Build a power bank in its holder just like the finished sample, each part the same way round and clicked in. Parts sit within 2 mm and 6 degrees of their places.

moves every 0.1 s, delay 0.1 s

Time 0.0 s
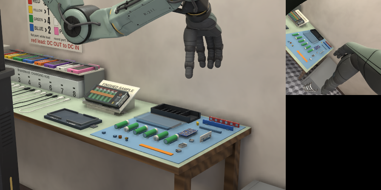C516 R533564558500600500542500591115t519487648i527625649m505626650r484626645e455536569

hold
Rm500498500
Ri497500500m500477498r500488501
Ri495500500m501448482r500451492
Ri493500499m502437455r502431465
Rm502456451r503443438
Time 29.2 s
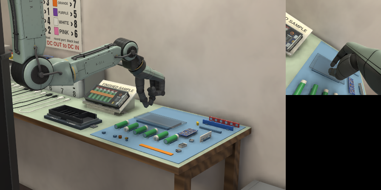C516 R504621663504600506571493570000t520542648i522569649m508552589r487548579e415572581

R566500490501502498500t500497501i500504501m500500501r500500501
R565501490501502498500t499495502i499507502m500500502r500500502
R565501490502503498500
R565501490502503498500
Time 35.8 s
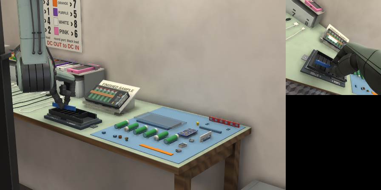C516 R419626675509600502576492564000t520548649i522567650m508554576r487551567e419571569

R498509499496500497500
R498508499497500497500
R498505500
R497503501
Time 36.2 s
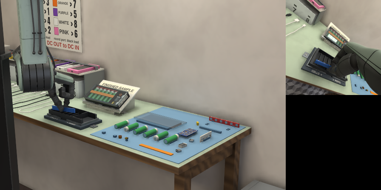C516 R419629675512599499576492565000t520548649i522567650m508554576r487551567e419572571

R497501502
R498502501502500502500
R500503499504500504500
R501504498505500505500
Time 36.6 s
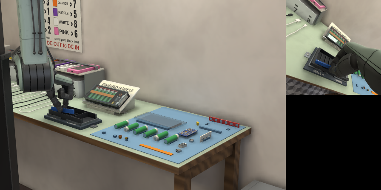C516 R418630675511599500576492565000t519548649i522567650m508554576r487551567e419572571

R501503497504500505500
R500502496503500503500
R499503496501500501500
hold
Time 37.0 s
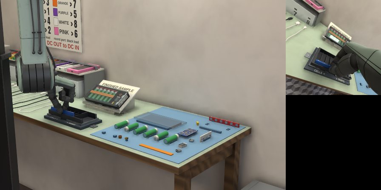C516 R418631674505600506576493564000t520548648i522567650m508554576r487551567e420571566

R499501499
hold
hold
Rt502509497i501492497
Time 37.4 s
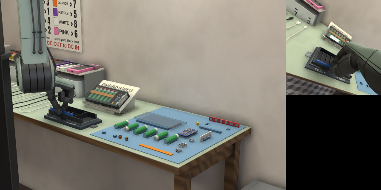C516 R417631674505600505576493564000t520548648i522567650m508554576r487551567e421571566

Rt500503499i500497499
Rt500499500i500501500
hold
Rt500499500i500501500
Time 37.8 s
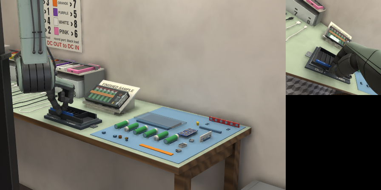C516 R417631674505600505576493564000t519547649i522568650m508554576r487551567e421571566

Ri500501500
Rt501497500i500503500
Rt501496500i500504500
Rt500496500
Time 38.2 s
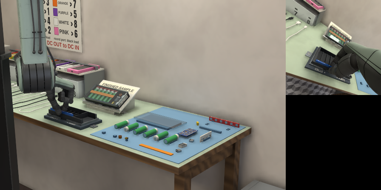C516 R417631674505600505576493564000t519545649i522569650m508554576r487551567e421571566

Rt499496500i499501500m500498504r500498505
R502499501499500501500m500497505r500497507
R508496504494502506500i499500500m500499509r500498509
R514494507490504512500r500499507
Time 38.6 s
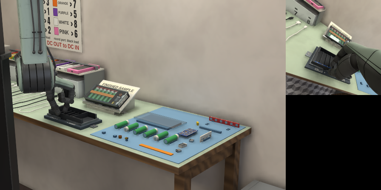C516 R418631674504600505576494564002t519540649i522572650m508552580r487549572e420571566

R515497511488505515500m500500504
R513501511488504514500m500500503r500500502
R508501507492502508500i500501500m500500503r500500501
R502500502r500500501
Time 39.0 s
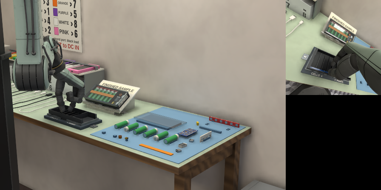C516 R423630677484598489579520558003t519540649i521572650m508551586r487548579e416572576

Rm500501502
hold
hold
R500503500
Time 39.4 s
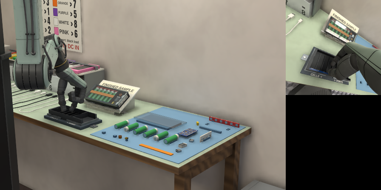C516 R423630677482597486579523557004t519540649i521573650m508552589r487548579e416572578

R500506499
R500508499
R499508499
R499508500
